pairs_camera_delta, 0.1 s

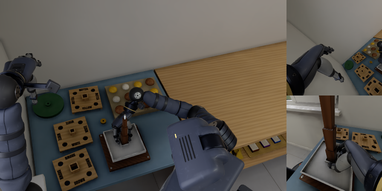R -93 209 1292, 15 95 27, -92 23 -32, 24, tips 16 19 124, 14 71 125, 7 45 63, -10 43 56, -22 42 51. L -312 -40 796, -10 34 93, 8 94 -34, 96, tips 15 12 123, 21 -106 124, 4 -106 125, -13 -107 122, -28 -104 102. Base. Camera 1199, 7 -64 -77

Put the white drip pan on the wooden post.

R: position x=-1 y=+12 z=+14 grip=-15 thumb thumb_x=+2 thumb_y=+32 thumb_z=-10 index index_x=+5 index_y=-33 index_z=-12 middle middle_x=+0 middle_y=+0 middle_z=-1 ring ring_x=-1 ring_y=+0 ring_z=+0 little little_x=+1 little_y=+0 little_z=+0 | L: position x=+0 y=+0 z=+0
